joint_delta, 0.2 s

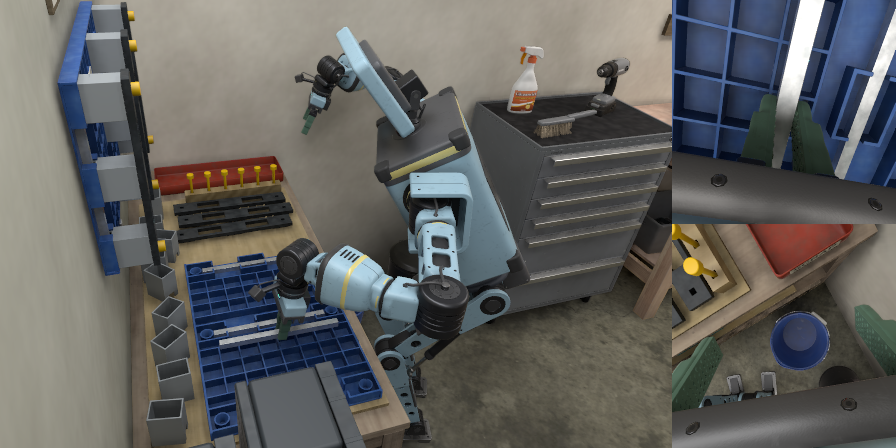R joints 143 76 -86 124 -87 92 44, 457 -350 230, 37 3 -93, 9 -100 0, 110. L joints 116 95 -83 120 -96 84 48, 402 497 83, 16 6 -98, 39 -92 0, 14. Torso joints 347. Base. Camera 251 1359 974, 4 -83 -56, -100 -8 5

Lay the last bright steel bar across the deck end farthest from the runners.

R502499502499502503500500 L540555457461507488408486 T498
